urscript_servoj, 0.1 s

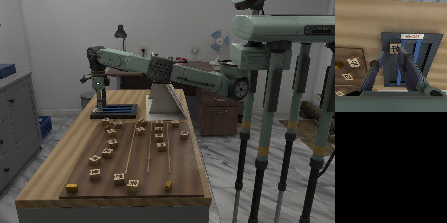R joints -30 107 93 72 73 92 -45, 835 -69 62, 1 0 -100, 6 -100 0, 33. Torso joints 609. Base. Camera 519 1206 508, 0 -94 -35, -100 0 0
servoj([-0.5251, 1.8723, 1.6279, 1.2482, 1.2735, 1.6113, -0.7770])
rq_move(184)
set_torso([0.609])
set_base([0.000, 0.000, 0.0000])

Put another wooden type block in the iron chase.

servoj([-0.6410, 1.8996, 1.6065, 1.3200, 1.2506, 1.6176, -0.8243])
rq_move(165)
set_base([0.000, 0.000, 0.0002])
